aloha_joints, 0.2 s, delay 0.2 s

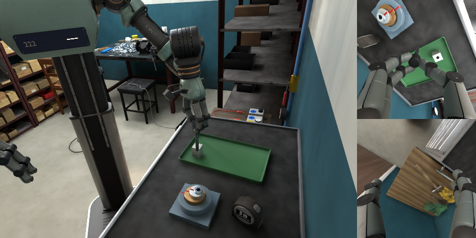R joints 61 -20 53 -10 -115 -77, 642 -54 259, 0 0 -100, 0 100 0, 126, tips 0 -75 146, 12 74 147, -12 74 147. L joints 14 37 110 38 -113 28, 479 394 175, 14 4 -99, -95 -27 -14, 7, tips 0 12 143, 12 -16 146, -12 -9 145. Torso joints 920. Base. Camera 1017 240 538, -84 16 -51, 23 97 -8
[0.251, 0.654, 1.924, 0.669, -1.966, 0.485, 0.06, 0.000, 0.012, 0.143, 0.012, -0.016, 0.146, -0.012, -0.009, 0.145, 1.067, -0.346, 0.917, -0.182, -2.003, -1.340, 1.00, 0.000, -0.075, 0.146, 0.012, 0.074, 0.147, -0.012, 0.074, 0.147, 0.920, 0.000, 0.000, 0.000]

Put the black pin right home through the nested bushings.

[0.524, 0.368, 1.607, 0.345, -1.969, 0.071, 0.00, 0.000, -0.023, 0.118, 0.012, 0.019, 0.126, -0.012, 0.019, 0.129, 1.066, -0.348, 0.920, -0.183, -2.005, -1.340, 1.00, 0.000, -0.075, 0.146, 0.012, 0.074, 0.147, -0.012, 0.074, 0.147, 0.920, 0.000, 0.000, 0.000]
